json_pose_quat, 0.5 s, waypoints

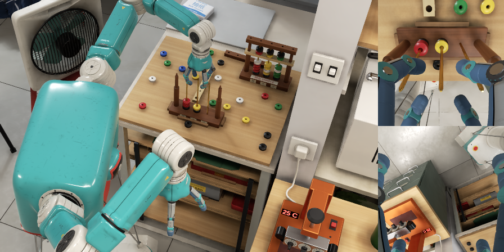R 349 -296 1197, 0 0 -100, 0 100 0, 126, tips 0 -73 123, 72 0 123, 0 72 123, -72 0 123. L 388 388 947, -1 0 -100, 89 46 -1, 47, tips 0 30 123, 30 0 123, 0 -30 123, -31 0 123. Base. Camera 402 -1031 2349, -2 65 -76, 100 6 3
{"right": {"position": [0.349, -0.296, 1.197], "rotation": [0.001, 0.000, 1.000, 0.000], "gripper": 0.126, "thumb": [0.000, -0.073, 0.123], "index": [0.072, 0.000, 0.123], "middle": [0.000, 0.072, 0.123], "ring": [-0.072, 0.000, 0.123]}, "left": {"position": [0.388, 0.388, 0.947], "rotation": [0.006, -0.521, -0.853, 0.003], "gripper": 0.047, "thumb": [0.000, 0.030, 0.123], "index": [0.030, 0.000, 0.123], "middle": [0.000, -0.030, 0.123], "ring": [-0.031, 0.000, 0.123]}, "base": [0.000, 0.000, 0.000]}

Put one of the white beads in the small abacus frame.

{"left": {"position": [0.423, 0.465, 0.970], "rotation": [0.004, -0.521, -0.853, 0.002], "index": [0.031, 0.000, 0.123]}}
